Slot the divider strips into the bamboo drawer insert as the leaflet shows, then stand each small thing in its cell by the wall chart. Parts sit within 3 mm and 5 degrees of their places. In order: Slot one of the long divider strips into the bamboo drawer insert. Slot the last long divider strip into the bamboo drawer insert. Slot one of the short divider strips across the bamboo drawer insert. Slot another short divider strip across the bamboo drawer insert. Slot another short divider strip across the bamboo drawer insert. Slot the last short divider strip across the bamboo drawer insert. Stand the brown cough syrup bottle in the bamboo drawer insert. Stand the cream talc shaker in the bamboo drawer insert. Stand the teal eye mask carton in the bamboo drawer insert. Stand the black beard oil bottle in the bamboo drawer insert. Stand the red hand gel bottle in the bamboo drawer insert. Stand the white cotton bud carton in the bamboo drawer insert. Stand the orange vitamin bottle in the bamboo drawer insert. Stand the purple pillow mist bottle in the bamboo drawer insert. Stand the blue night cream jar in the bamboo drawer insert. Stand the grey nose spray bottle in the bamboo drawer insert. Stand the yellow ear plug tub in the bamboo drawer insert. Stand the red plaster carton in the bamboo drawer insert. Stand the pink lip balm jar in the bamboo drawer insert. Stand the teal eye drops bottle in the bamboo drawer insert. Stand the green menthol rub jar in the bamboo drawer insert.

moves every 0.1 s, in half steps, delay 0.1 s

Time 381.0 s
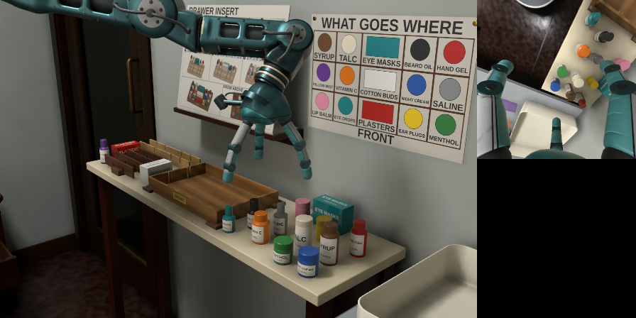C518 R508575477500600500581500558148t500416653i573542653m427542653e459504496

hold
Rt500506500i495497500m505497500e503492500
R500498500t500512500i490494500m510494500e506478499
Ri490494500m510494500e503478500
Rt500509500i491495500m509495500
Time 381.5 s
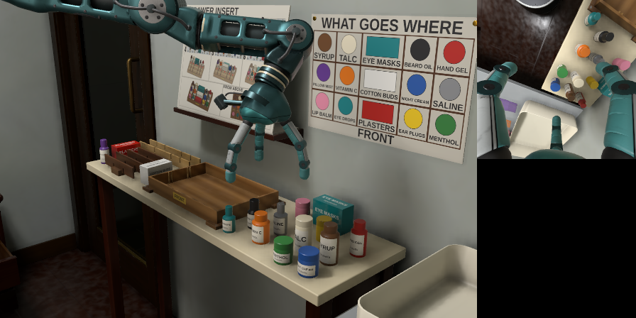C518 R509575477500600500581500558135t500424653i565538653m435538653e459502496

Rt500506500i491495500m509495500
Rt500505500i491495500m509495500
Rt500505500i491495500m509495500
Rt500507500i491495500m509495500
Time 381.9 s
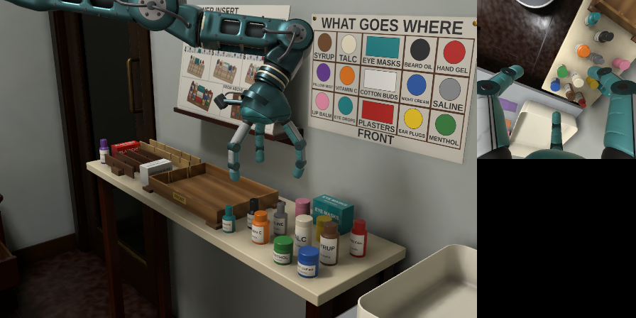C518 R508575477500600500581500558113t500433653i555532653m445532653e459501496

Rt500508500i490495500m510495500
Rt500508500i490494500m510494500
Rt500508500i490494500m510494500
Rt500508500i490494500m510494500
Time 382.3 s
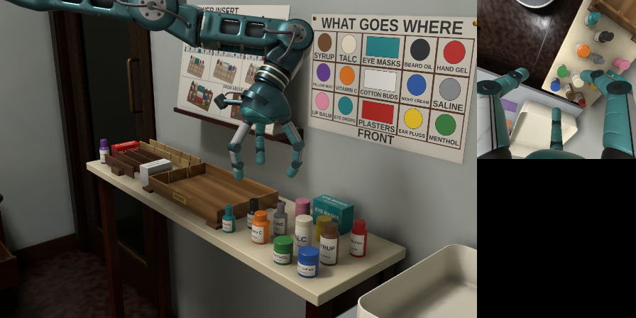C518 R508575477500600500581500558090t500442653i544525653m456525653e459501496

Rt500508500i490494500m510494500
Rt500508500i489494500m511494500
Rt500511500i489494500m511494500
Rt500512500i489493500m511493500
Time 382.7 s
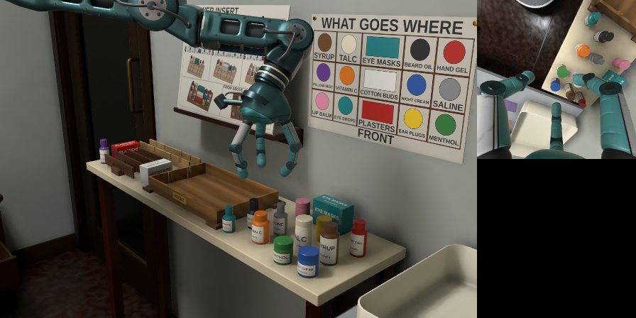C518 R508575477500600500581500558065t500452653i532519653m468519653e459501496

Rt500512500i489493500m511493500
Rt500513499i489494499m511494499
Rt500513499i494497499m506497499
Rt500513500i495497500m505497500
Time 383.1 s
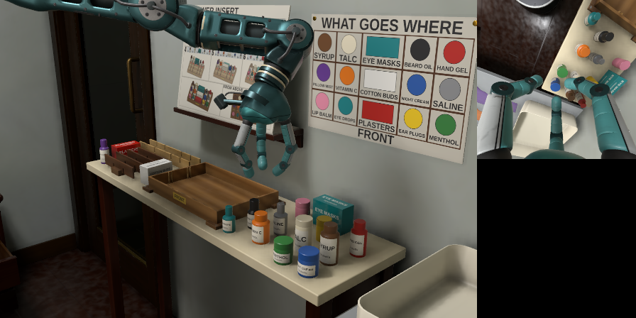C518 R508575477500600500581500558035t500467653i520511653m480511653e459501496

Rt500512500
Rt500502499i494496498m506496498
Rt500511495i483490491m517490491
Rt500501500i498499499m502499499
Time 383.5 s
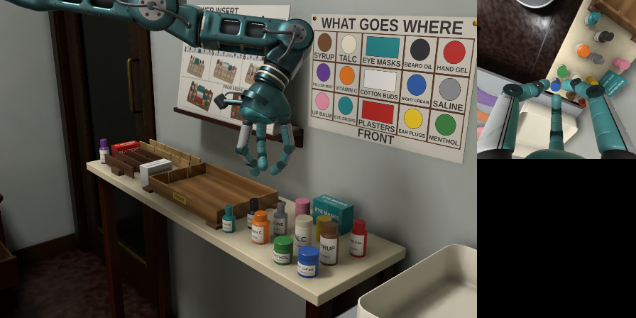C518 R508575477500600500581500558022t500479652i516509653m484509653e459501496

Rt500508498i494497497m506497497
Rt500510497i492495495m508495495
Rt500499502i507504503m493504503
Rt500495503
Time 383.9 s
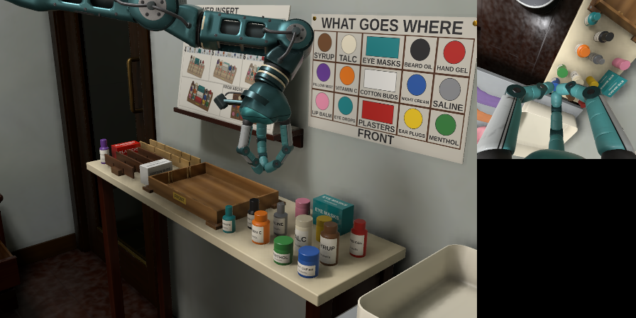C518 R508575477500600500581500558001t500489649i506504648m494504648e459501496

hold
B505500496
B518500486
B534499472
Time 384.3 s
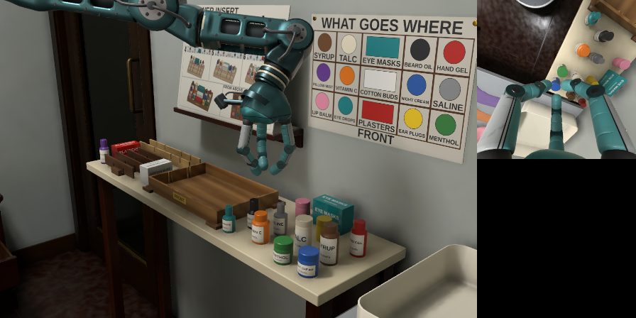C518 R509575477501600500582500558020t500482652i516509652m484509652e460501496

R508504503 B547498461
B553498457
B551498459
B542499466
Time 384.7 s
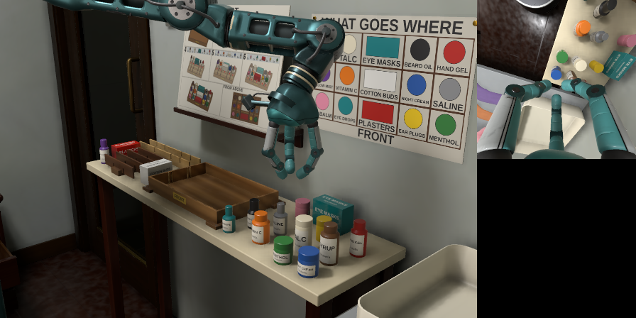C518 R523575471500600500588500548020t500481652i516509652m484509652e474501495

B527499478
hold
R489494499
hold
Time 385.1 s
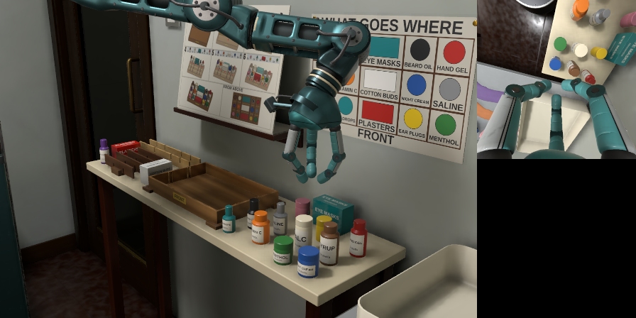C518 R530575467500600500590500543020t500481652i516509652m484509652e484501494

hold
hold
hold
hold
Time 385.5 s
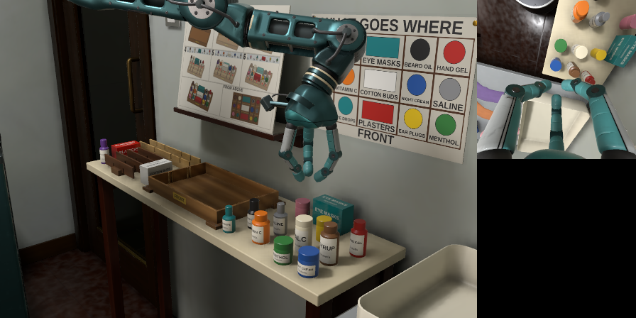C518 R529575468500600500590500544020t500481652i516509652m484509652e484500494

hold
hold
hold
R504510509500492500500e495542509
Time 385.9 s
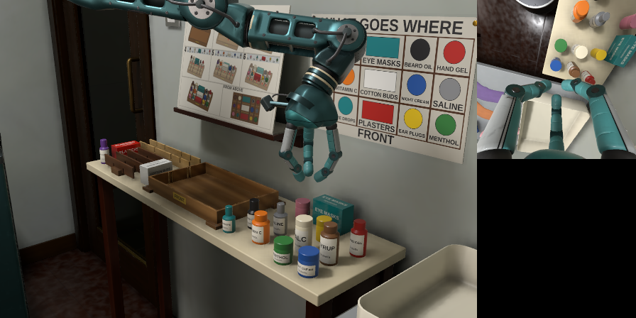C518 R528575468500600500590500544020t500481652i516509652m484509652e484500494

R507518517501482503500e486566518
R504530527501470503500e486574527
R501532532502464501500
R499534536502462501500
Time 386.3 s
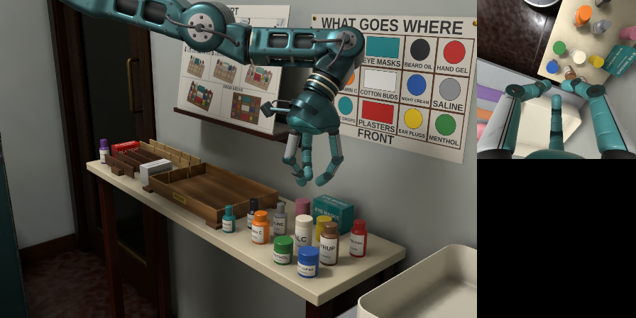C518 R530579471499600500582501557020t500481652i516509652m484509652e482511497

R498534538502462501500
R502534539502460501500
R499536540502460501500
R495532545503460499500
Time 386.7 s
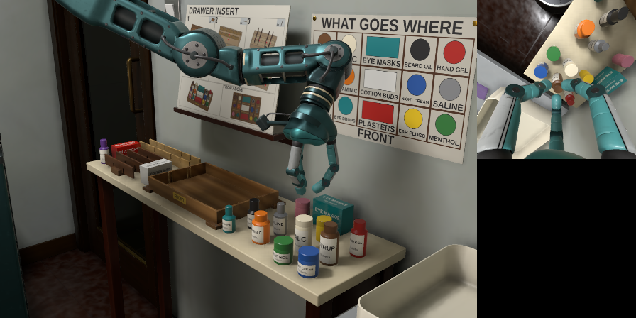C518 R529586479498600502563500578020t500481652i516509652m484509652e478524504

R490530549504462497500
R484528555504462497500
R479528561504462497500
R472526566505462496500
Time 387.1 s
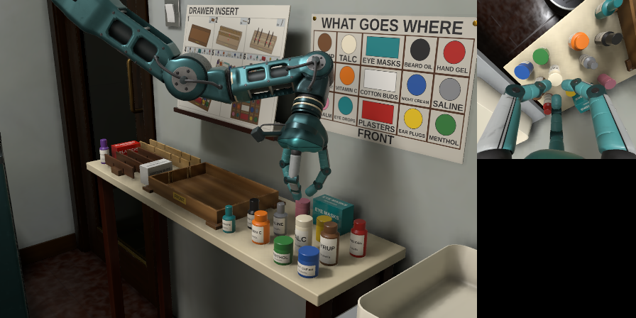C518 R527592490498600503539498592020t500481652i516509652m484509652e470537511

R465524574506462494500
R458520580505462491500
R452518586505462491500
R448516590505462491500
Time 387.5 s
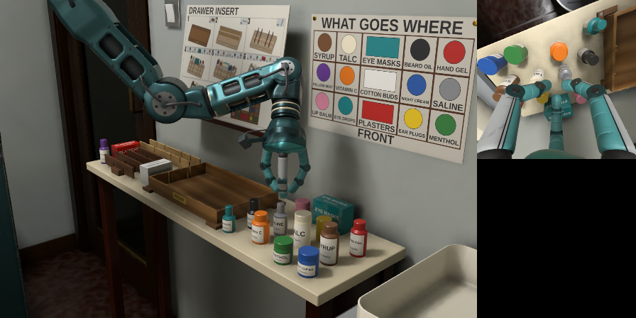C518 R519597506502600506512494599020t500481652i516509652m484509652e458550519

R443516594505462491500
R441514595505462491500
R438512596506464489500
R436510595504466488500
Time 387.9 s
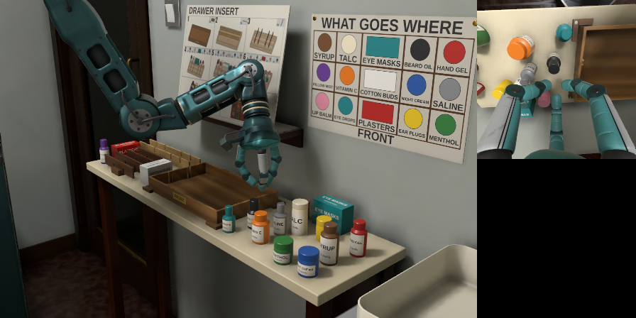C518 R507600525506599510484491598020t500481652i516509652m484509652e441561525

R434510594504468488500
R434508594503468490500
R433508593503468490500
R431506592503470490500
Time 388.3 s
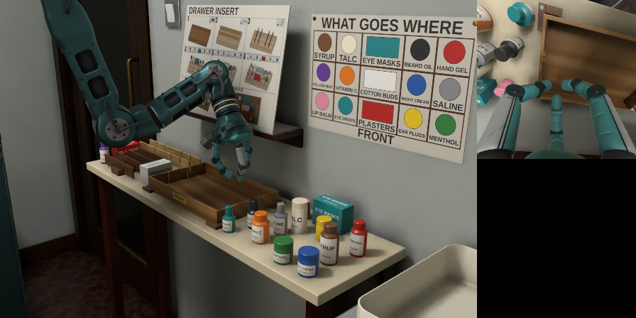C518 R493602545512598514461492592020t500481652i516509652m484509652e425567528

R431504592504472488500
R429504591501472489500
R427504591501472489500
R427502591501474489500
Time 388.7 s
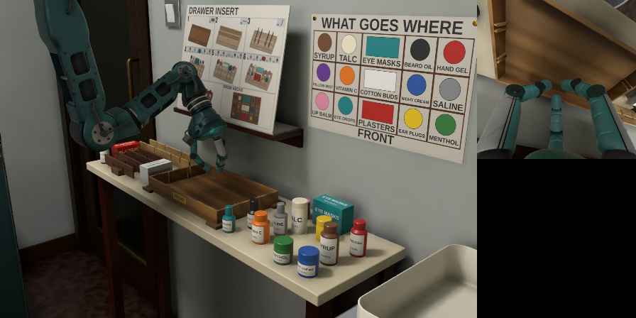C518 R478603564517597517442496581020t500481652i516509652m484509652e413569528

R428500589501476489500
R426500590500476491500
R426502590499476493500
R426500590499476493500
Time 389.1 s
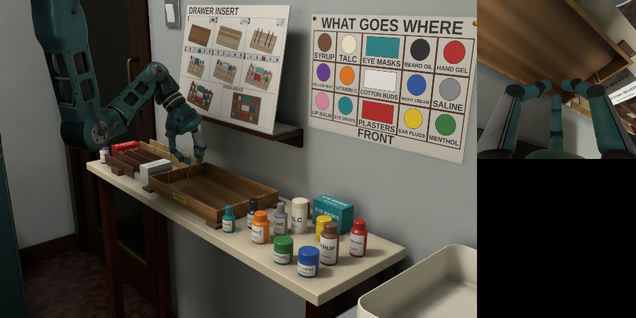C518 R463603583521596520429501570020t500481652i516509652m484509652e408569528

R426500590499476493500
R426500590499476493500
R427498591498478495500
R429498591497478496500
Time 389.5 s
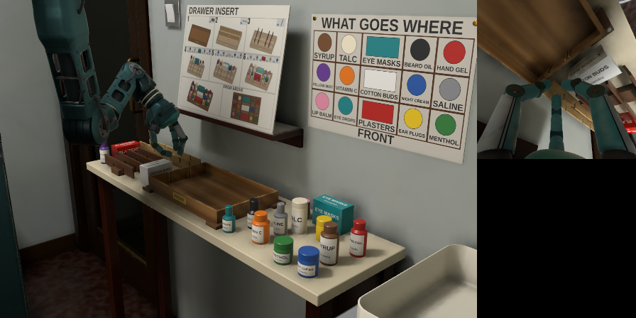C518 R447603601524594523418507557020t500481652i516509652m484509652e407568535

R431500592496478498500
R436500595496480503500
R445502600496480507500
R461506599494482515500
